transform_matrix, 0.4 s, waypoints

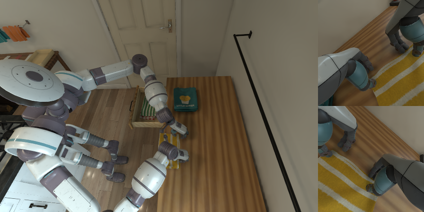R 737 -90 808, -28 -3 -96, 95 12 -28, 26, tips 21 35 153, 30 81 155, 6 81 155. L 745 77 820, -11 1 -99, -99 12 11, 32, tips 21 -32 153, 30 -84 154, 6 -84 154. Base. Camera 764 -411 1886, -14 57 -81, 99 8 -12
right matrix: -0.123 0.953 -0.275 0.737 0.992 0.120 -0.029 -0.090 0.006 -0.277 -0.961 0.808; gripper: 0.026; thumb: 0.021 0.035 0.153; index: 0.030 0.081 0.155; middle: 0.006 0.081 0.155
left matrix: -0.123 -0.986 -0.109 0.745 -0.992 0.122 0.014 0.077 0.000 0.110 -0.994 0.820; gripper: 0.032; thumb: 0.021 -0.032 0.153; index: 0.030 -0.084 0.154; middle: 0.006 -0.084 0.154
base: 0.000 0.000 0.000

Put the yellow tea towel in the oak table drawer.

right matrix: -0.124 0.959 -0.254 0.725 0.992 0.122 -0.025 -0.090 0.007 -0.256 -0.967 0.808; gripper: 0.039; thumb: 0.021 0.028 0.153; index: 0.030 0.087 0.155; middle: 0.006 0.088 0.155
left matrix: -0.123 -0.988 -0.097 0.743 -0.992 0.122 0.012 0.076 0.000 0.098 -0.995 0.824; gripper: 0.040; thumb: 0.022 -0.028 0.153; index: 0.030 -0.088 0.154; middle: 0.006 -0.088 0.154
